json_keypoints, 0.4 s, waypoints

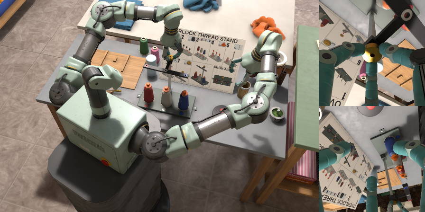R 569 -312 304, -5 29 -96, -78 59 22, 67, tips 0 -41 147, 36 21 147, -36 21 147. L 519 17 297, -1 0 -100, -100 4 1, 21, tips 0 20 146, 16 -10 146, -15 -9 146. Base. Camera -374 -507 1321, 49 32 -81, 54 -84 -1
{"right": {"points": [574.1, -347.5, 418.6, 602.6, -338.2, 294.5, 534.7, -286.7, 313.5], "thumb": [0.0, -41.5, 146.8], "index": [36.3, 20.7, 146.7], "middle": [-36.1, 21.0, 146.7]}, "left": {"points": [519.3, 16.2, 417.1, 498.0, 17.4, 297.3, 539.4, 15.8, 297.0], "thumb": [0.0, 19.9, 146.3], "index": [15.9, -10.0, 146.3], "middle": [-14.9, -9.1, 146.3]}, "base": [0.0, 0.0, 0.000]}

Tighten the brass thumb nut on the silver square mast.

{"right": {"points": [574.0, -347.8, 418.5, 602.5, -338.4, 294.4, 534.6, -286.9, 313.4], "thumb": [0.0, -41.1, 146.8], "index": [36.4, 20.8, 146.7], "middle": [-35.9, 21.2, 146.6]}, "left": {"points": [518.6, 15.9, 417.0, 495.8, 14.7, 297.1, 540.5, 17.9, 296.9], "thumb": [0.0, 22.4, 146.3], "index": [17.9, -11.0, 146.3], "middle": [-17.1, -10.2, 146.3]}, "base": [-0.1, 0.0, 0.000]}
